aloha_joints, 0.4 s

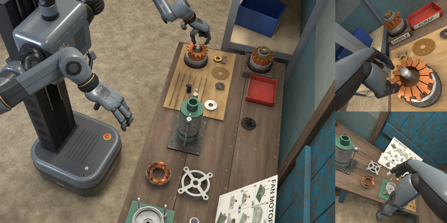R joints 40 102 -1 128 97 -85 48, 478 -288 1184, 0 0 -100, 100 0 0, 96, tips 17 -13 122, 29 106 123, 6 107 125, -18 107 121. L joints 90 109 -115 122 48 -46 84, 529 463 904, 2 0 -100, -87 -50 -2, 23, tips 17 -21 123, 26 -76 124, 6 -45 69, -13 -42 61. Torso joints 590. Base. Camera 877 -877 2143, -20 56 -80, 91 41 5
[1.575, 1.906, -2.016, 2.134, 0.834, -0.796, 1.462, 0.24, 0.017, -0.021, 0.123, 0.026, -0.076, 0.124, 0.006, -0.045, 0.069, -0.013, -0.042, 0.061, 0.693, 1.778, -0.016, 2.228, 1.692, -1.490, 0.839, 1.00, 0.017, -0.013, 0.122, 0.029, 0.106, 0.123, 0.006, 0.107, 0.125, -0.018, 0.107, 0.121, 0.590, 0.000, 0.000, 0.000]

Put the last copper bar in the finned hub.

[1.573, 1.905, -2.017, 2.137, 0.830, -0.796, 1.467, 0.37, 0.018, -0.007, 0.123, 0.026, -0.075, 0.125, 0.006, -0.043, 0.074, -0.013, -0.041, 0.066, 0.683, 1.781, -0.006, 2.227, 1.695, -1.487, 0.837, 1.00, 0.017, -0.013, 0.122, 0.029, 0.106, 0.124, 0.006, 0.107, 0.125, -0.018, 0.107, 0.121, 0.590, 0.000, 0.000, 0.000]
